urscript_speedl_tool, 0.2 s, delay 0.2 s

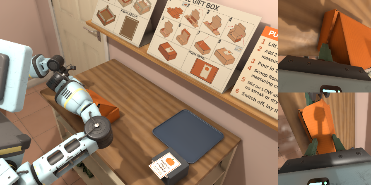R -282 792 941, 30 81 50, 60 -57 56, 50. L -355 873 1046, 35 92 -18, 69 -39 -61, 0. Base. Camera 1815, 0 63 78, 100 0 0

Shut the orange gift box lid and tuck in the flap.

speedl(in_tool([-0.013, -0.048, 0.067, 0.00, 0.00, 0.00]), a=5) # right
rq_move(160) # right
speedl(in_tool([0.000, 0.000, 0.000, 0.00, 0.00, 0.00]), a=5) # left
rq_move(255) # left
set_base([0.000, 0.000, 0.00])
